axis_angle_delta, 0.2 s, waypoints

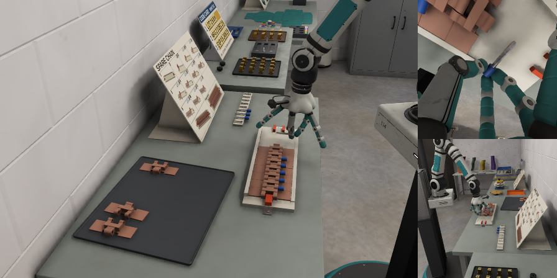R 372 -209 57, 6 -1 -100, -60 -80 -3, 9, tips 0 -13 147, 107 -35 134, 8 10 147, -7 9 147, -107 -35 134. Base. Camera 764 912 703, -9 -86 -50, -99 11 -2

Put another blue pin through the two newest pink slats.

position: -1.4 7.2 -1.2; rotation: 0.98 0.21 -0.01 0.5; gripper: 0.0; thumb: 0.0 0.3 -0.1; index: 0.0 0.0 0.0; middle: -0.2 -0.3 -0.2; ring: 0.1 -0.1 -0.2; little: 0.0 0.0 0.0
base: 0.0 0.1 0.0
